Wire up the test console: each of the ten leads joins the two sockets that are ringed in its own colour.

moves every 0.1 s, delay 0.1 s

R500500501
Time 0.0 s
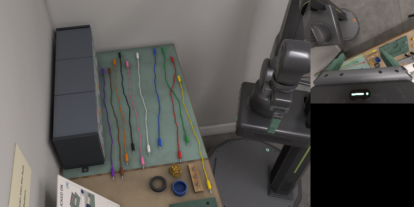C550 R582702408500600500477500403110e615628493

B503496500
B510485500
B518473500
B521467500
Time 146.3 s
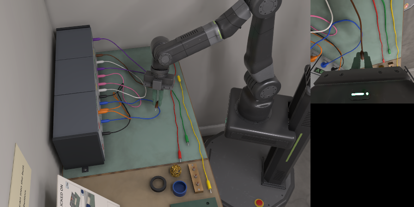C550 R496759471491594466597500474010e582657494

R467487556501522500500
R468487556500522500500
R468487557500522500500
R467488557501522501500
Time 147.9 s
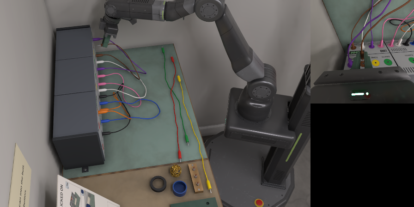C550 R440747542466594494517500401010e545675512

hold
hold
hold
hold
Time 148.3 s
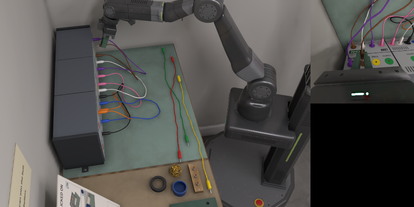C550 R439747542467594495516500401010e544675512

R502499499
hold
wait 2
R497499500
R493499499
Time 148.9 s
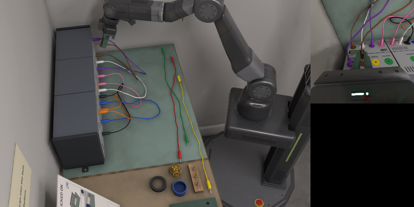C550 R439747542466594495516500401010e544675512

R490499498
R488500498
R484501498
R480501497
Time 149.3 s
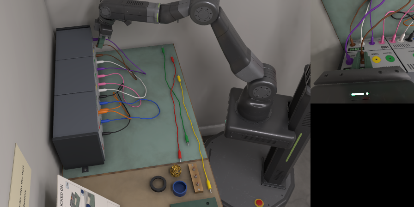C550 R435747541467594494516500401010e541678512

R483501498
hold
hold
R495500500
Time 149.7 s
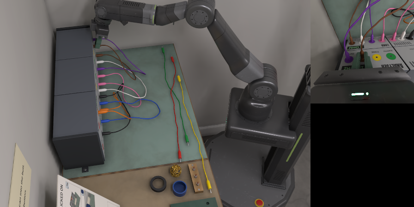C550 R432747541469595494516499401011e536682512

R500500500500501504510
R501499500
hold
hold
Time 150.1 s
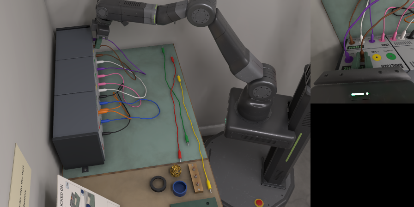C550 R432747541467594495516500401021e538680512

hold
hold
hold
R512486502500502500500
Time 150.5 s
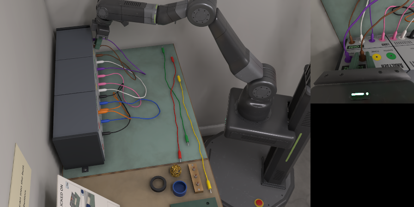C550 R432747541466594494516500401021e538679512

R524474504500505500500
R539475506500513501500
R548487507500521502500
R550500506500525502500
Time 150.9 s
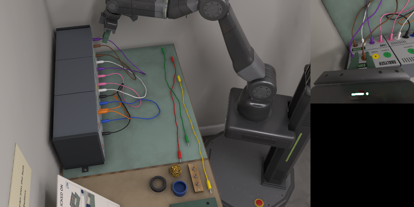C550 R444739543465594499502500400021e548672511

R548510505501527502500
R546517505501527503500
R545518506501527503500
R545518506501528502500
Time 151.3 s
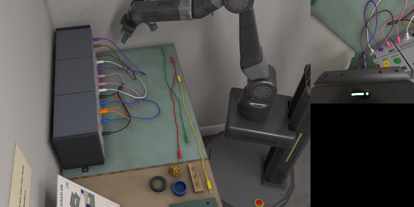C550 R465744546463592515462500407021e567662507

R545518505502528502500
R547519505502528502500
R547519505502528502500
R548520506503528502500
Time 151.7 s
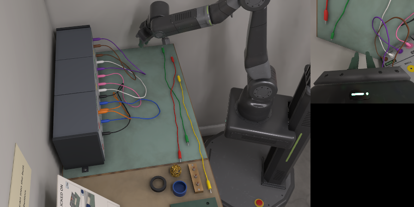C550 R485752548470590531428500431021e578658504

R549522505503527502500
R551527505503527501500
R551529505503525501500
R542526504502520501500
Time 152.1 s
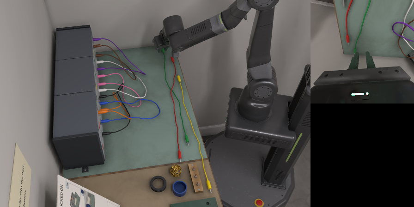C550 R506763551483588545406500465021e585656503

R530519503502514501500
R516510501501507500500
R506503500
hold
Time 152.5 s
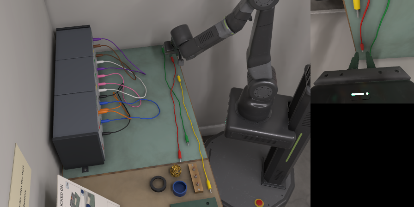C550 R517770552490587549402500481021e585656503

hold
hold
hold
R499500500
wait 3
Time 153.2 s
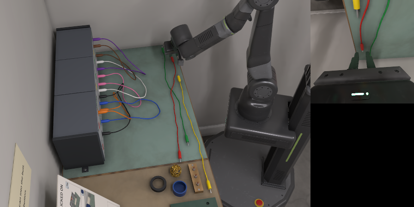C550 R517770552490587549402500481021e585656503

R500509503
R499519506500499500500
R499521506
R500518505500499500500
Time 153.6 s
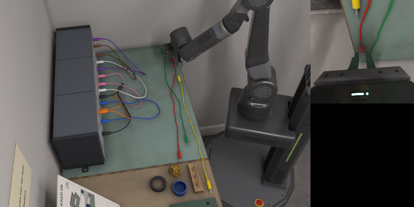C550 R516775554490587549402500480021e581657504

R500512502
R500507501
R501503500
R501501500
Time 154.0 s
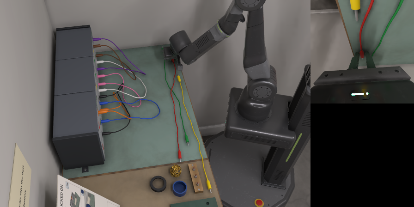C550 R516780555490587549402500479021e576659505

hold
R501500500500500500479
hold
hold
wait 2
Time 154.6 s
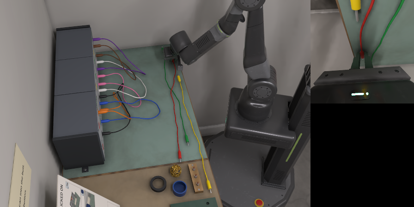C550 R516780555490587549402500479011e575659506

hold
hold
hold
hold
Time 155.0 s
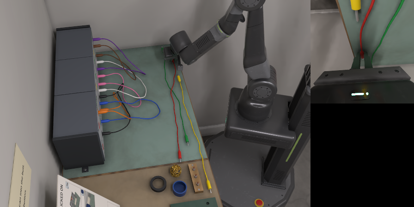C550 R516780555490587549402500479011e575659506

hold
hold
hold
R501486498500498500500
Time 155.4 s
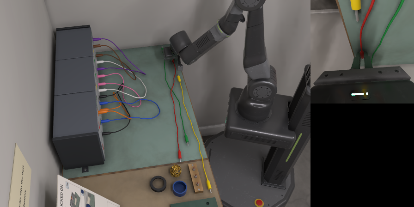C550 R516780555490587549402500479011e575659506

R501472496500497500500
R501459493500496500500
R500453492500495500500
R499451487500494500500
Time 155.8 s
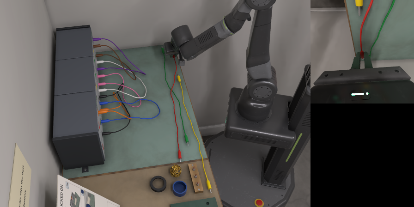C550 R516770553488587549403500475011e586656503

R496452480500492500500
R490458469500489500500
R485465459500486500500
R480475450500484500500
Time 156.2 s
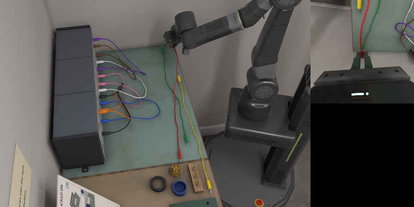C550 R514749544481587547407500463011e603654500

R478482444500483500500
R476487441500482500500
R475490440499482500500
R475493440499482500500
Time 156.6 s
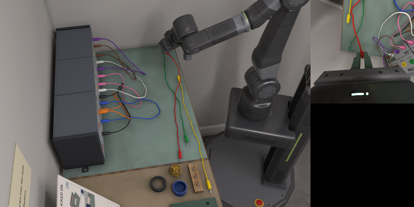C550 R505740521471586541419501441011e607654500

R475495439499482500500
R475497439499481500500
R475499439499481500500
R476502438499482500500
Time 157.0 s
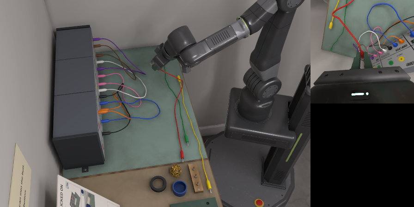C550 R495737494461587531438501422011e601654497

R476505438500482500500
R475507438500482501500
R476509439499482501500
R476510441499482500500
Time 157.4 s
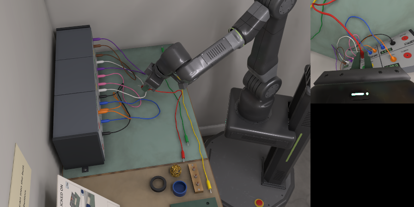C550 R484739464453586519464501407011e588656487

R476512443499482500500
R476516448499483500500
R477519455499484500500
R478524464500486501500
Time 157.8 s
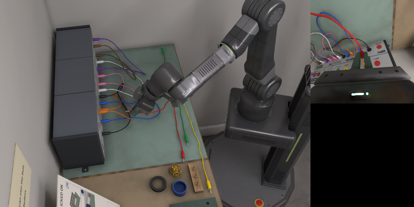C550 R475744442451587507486501401011e579660478

R478528473500488501500
R480531484499490500500
R482531492499492500500
R484531497500493500500
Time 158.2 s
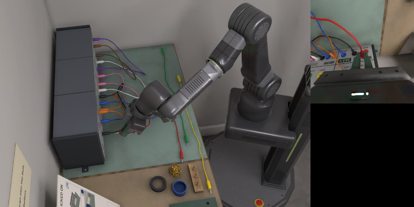C550 R466755429450587498505500400011e569666470

R485531497500494500500
R487525498499495501500
R491517499499496501500
R497508501500498500500
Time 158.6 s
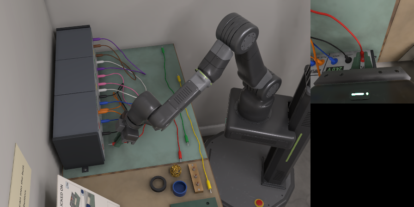C550 R459768428451587493514500401011e560671465

R500502501
hold
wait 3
R502498501
hold
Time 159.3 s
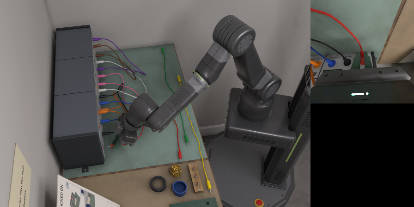C550 R458771428451587492516500401011e558672465

hold
hold
R497499500
R492498499
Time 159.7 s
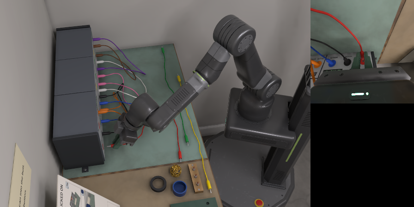C550 R458771428451587492516500401011e558672465

R488499499
R487499499
R483500498
R479501498
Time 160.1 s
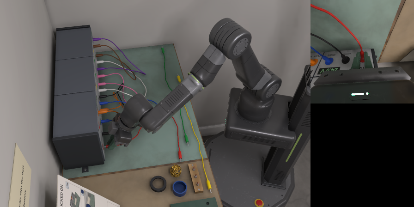C550 R453771427451587492516500401011e555674464

R485501498
R488501499
hold
hold
R495500499
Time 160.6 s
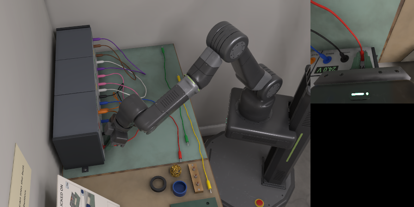C550 R451771426453588493516500401011e552677463

R500499500499500503510
R501499500
hold
hold
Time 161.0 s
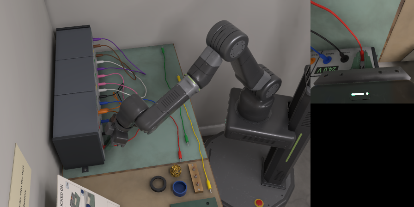C550 R450771426452587492516500401019e553676463

hold
hold
hold
hold
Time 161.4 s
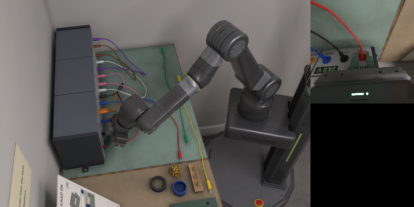C550 R450771426451587492516500401021e553676463

R510483502500498501500
R520467503500496500500
R532457503500490500500
R539461502500483498500
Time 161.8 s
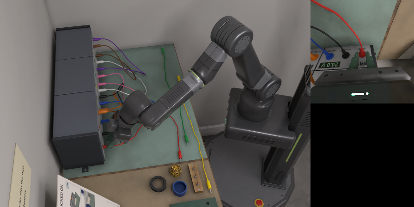C550 R454764427451587491519500402021e559672466

R542473500501476498500
R541487498501472497500
R539496497502471497500
R538499498502471497500
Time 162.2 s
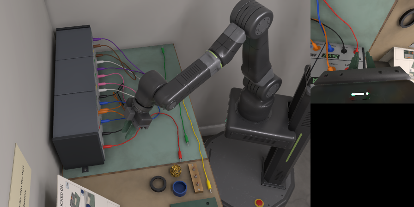C550 R471752427459588477550500413021e573663475

R538501499502471497500
R538501499502471497500
R537501499503471498500
R538502500503471498500
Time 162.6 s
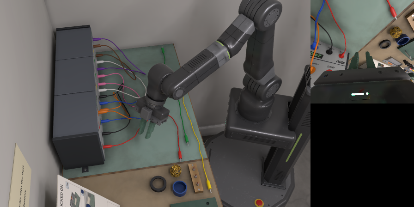C550 R488753426475590465582500442021e579659480

R539506500503471498500
R539511501503471499500
R540523501504472499500
R540534501504474499500
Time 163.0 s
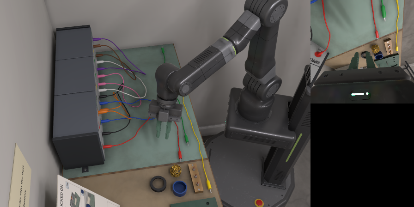C550 R504755426493592462598501482021e584658483

R532535501503480499500
R522528501501487500500
R511515501501494500500
hold
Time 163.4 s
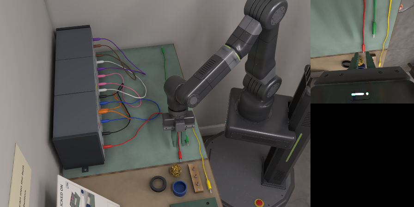C550 R518769426504594466599500513021e583659480

R500500501500500500500
hold
hold
R501499501
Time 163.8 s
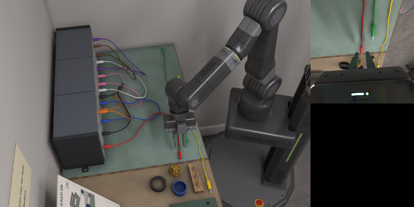C550 R519771426505594466599500514021e582659480

hold
R501504499500502500500
R500513495500505500500
R500519493500506500500
R500519494500506500500
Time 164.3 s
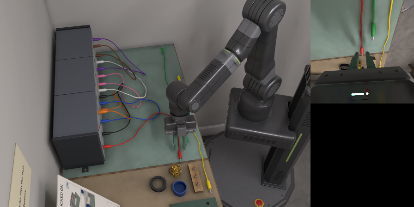C550 R519774425503594466600500509021e581659478

R501515497
R501509499
R500504500499501500500
hold
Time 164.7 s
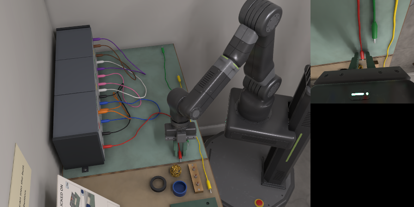C550 R519780423502594466600500505021e578661475

hold
hold
R501499501500500500479
hold
hold
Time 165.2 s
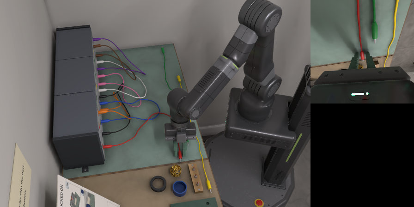C550 R519780423502594466600500504017e578661475

hold
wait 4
R500486504500502501500
R499471508500505501500
R494458512500510500500
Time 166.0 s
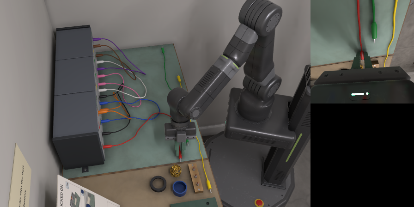C550 R519777424500594466600500502010e582659478

R486454513500516500500
R475459512500522500500
R466468511500527500500
R460476510500529500500
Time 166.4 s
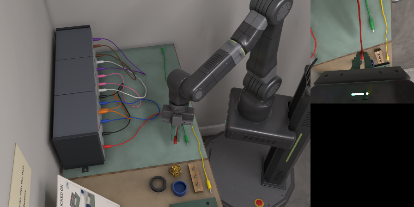C550 R512760428493594466598500480010e587657484

R458481509500529500500
R458483509500529500500
R458484509500530500500
R458484508500530501500
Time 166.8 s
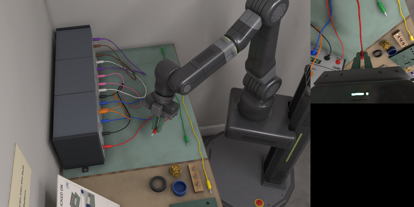C550 R492750433479594474577500436010e582659482

R458485508500529501500
R457487508500529500500
R455490507500528500500
R457498504500524501500
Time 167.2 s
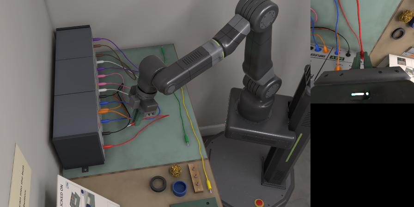C550 R476745435470594484547500412010e574661478

R462504500500519501500
R472506498500513501500
R481506499500508501500
R491503500
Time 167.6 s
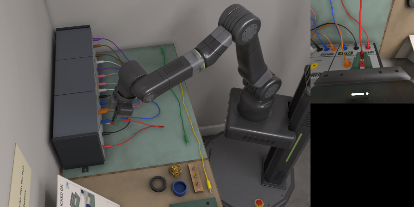C550 R459746435467594494519500402010e562668472

hold
hold
hold
R499498500
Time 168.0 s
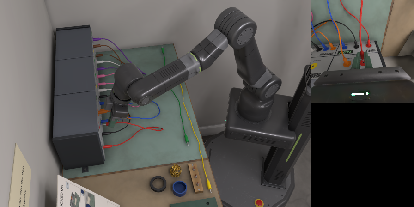C550 R456747435466594495516500401010e560669471

R496498499
R492499499
R488499499
R483500498
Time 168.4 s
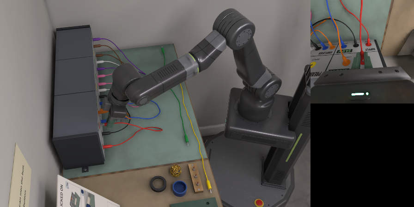C550 R454747435466594495516500401010e558671470

R480500498
R484501498
R489501499
R490500499499500503500
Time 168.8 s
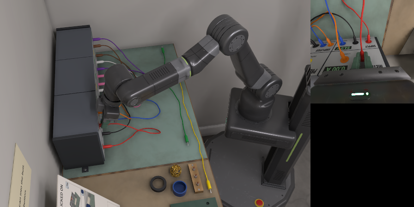C550 R450747434469595495516501401011e553674468

hold
R491500499
R496499500
R500498501499500503510
R501498501
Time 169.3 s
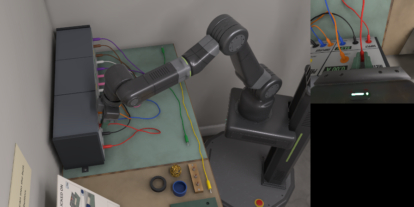C550 R450747434468595495516500401011e553674468

R501498501
hold
hold
hold
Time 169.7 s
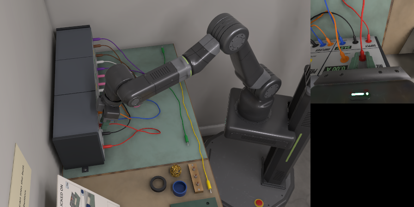C550 R450747434467594495516500401021e554673468

hold
hold
hold
R512486502500498500500
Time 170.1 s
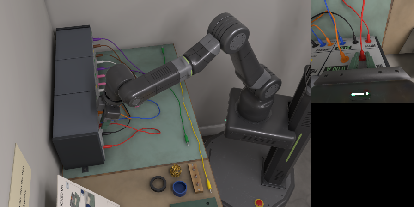C550 R450747434466594495516500401021e554673469

R524474504500495500500
R538475505500487501500
R545487505500479500500
R546500505500475500500
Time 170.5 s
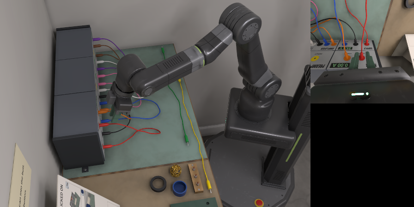C550 R461739435467594490530500405021e563667473

R543510505500474500500
R541516505500473499500
R541518505500472499500
R541519505500472500500
